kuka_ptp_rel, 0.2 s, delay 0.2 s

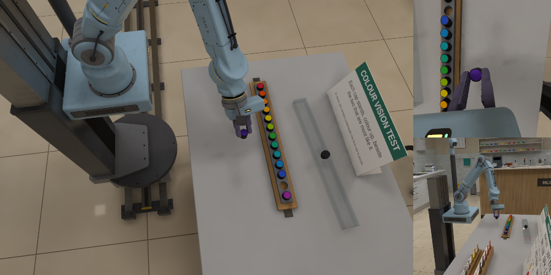R joints 2 34 -34 123 -70 10 -67, 451 -308 90, 13 -57 -81, -97 -23 0, 21. Torso joints 523. Base. Camera 320 -659 837, 4 42 -91, 99 -13 -2

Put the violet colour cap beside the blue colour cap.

PTP_REL {A1 8.25, A2 2.90, A3 6.94, A4 -8.25, A5 3.50, A6 3.83, A7 -8.84}
GRIP(0.0)
